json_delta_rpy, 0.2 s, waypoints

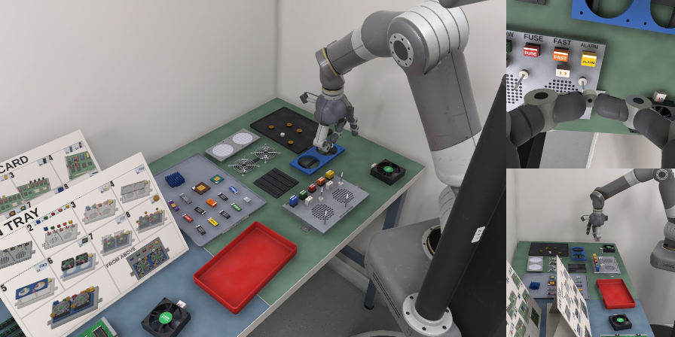R 528 92 155, 3 -9 -100, 58 -81 9, 6, tips 0 -16 158, 30 95 176, 0 13 161, -30 95 176. Base. Camera -393 575 885, 75 -19 -63, -27 -96 -3

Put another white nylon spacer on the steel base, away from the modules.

{"arm": {"position": {"x": -41.2, "y": 1.1, "z": -20.0}, "rotation": {"roll": 0.0, "pitch": 0.0, "yaw": -14.7}, "grip": 0.00, "thumb": {"thumb_x": 0.0, "thumb_y": 4.8, "thumb_z": -2.6}, "index": {"index_x": 0.0, "index_y": 0.4, "index_z": -0.2}, "middle": {"middle_x": 0.0, "middle_y": -7.9, "middle_z": -4.5}, "ring": {"ring_x": 0.0, "ring_y": 1.4, "ring_z": -0.8}}, "base": {"forward": 0.2, "left": 0.0, "turn_left": 0.0}}
